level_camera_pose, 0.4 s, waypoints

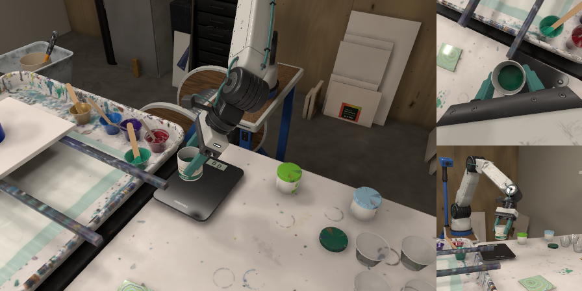R -68 570 634, -57 82 -9, -16 0 99, 57. Camera 715, 0 63 77, 100 -1 0
R483643408443582491484500599057

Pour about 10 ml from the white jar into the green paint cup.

R467642425443582498497500600044
